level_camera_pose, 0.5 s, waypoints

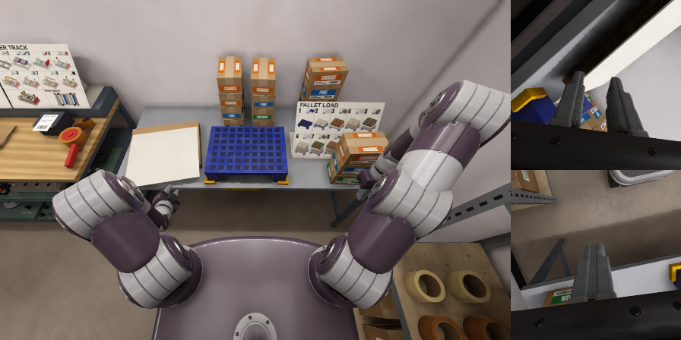R 387 698 322, -11 98 -15, -99 -11 2, 0. L -379 853 421, -12 51 85, -65 -69 32, 28. Base. Head 0 58. Camera 941, 0 85 53, 100 0 0
R597675331489598485401489502000 L405713355488551585435431532028 B500500500 E500500

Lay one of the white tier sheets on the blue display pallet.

R596677330488598485401489502000 L397718356483528594462410520028 E499500
